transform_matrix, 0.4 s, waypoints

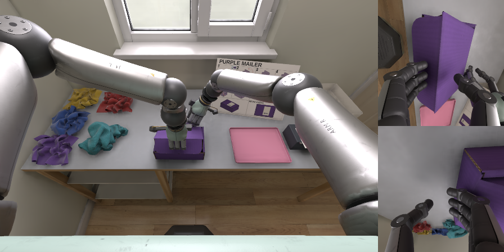R 675 -3 832, 0 46 -89, -100 -1 -1, 30, tips 0 -25 145, 23 20 146, 0 23 147, -23 23 147. L 510 44 913, 29 0 -96, 96 0 29, 52, tips 0 35 145, 23 -35 147, 0 -35 146, -23 -35 147. Base. Head 0 52. Camera 131 0 1480, 61 0 -79, 0 -100 0
right matrix: 0.013 -1.000 0.002 0.675 -0.888 -0.011 0.460 -0.003 -0.460 -0.007 -0.888 0.832; gripper: 0.030; thumb: 0.000 -0.025 0.145; index: 0.023 0.020 0.146; middle: 0.000 0.023 0.147; ring: -0.023 0.023 0.147
left matrix: 0.004 0.958 0.286 0.510 1.000 -0.004 0.002 0.044 0.003 0.286 -0.958 0.913; gripper: 0.052; thumb: 0.000 0.035 0.145; index: 0.023 -0.035 0.147; middle: 0.000 -0.035 0.146; ring: -0.023 -0.035 0.147
base: 0.000 0.000 0.000
head: -0.001 0.908

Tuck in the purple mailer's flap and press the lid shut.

right matrix: 0.011 -1.000 0.002 0.674 -0.887 -0.009 0.461 -0.003 -0.461 -0.007 -0.887 0.831; thumb: 0.000 -0.024 0.145; index: 0.023 0.027 0.147; ring: -0.023 0.022 0.147
left matrix: -0.001 0.956 0.294 0.519 1.000 0.000 0.002 0.044 0.002 0.294 -0.956 0.912; gripper: 0.048; index: 0.023 -0.031 0.146; middle: 0.000 -0.031 0.146; ring: -0.023 -0.029 0.147
head: -0.003 0.906
